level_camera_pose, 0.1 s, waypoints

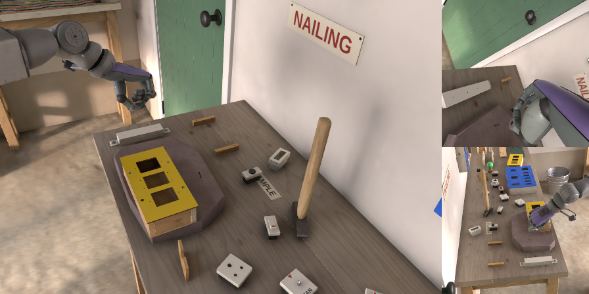R -172 470 736, 31 91 -26, 68 -2 73, 0, tips 16 43 103, 20 52 102, 7 34 81, -9 30 73, -18 31 65. Base. Camera 601, 2 62 79, 100 -3 0
R457617434531591474568498573000t500500500i500500500m500500500r500500500l500500500 B500500500

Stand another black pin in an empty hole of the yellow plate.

R449619438546580460570496571001t502502499i501496498r500500498l501500500
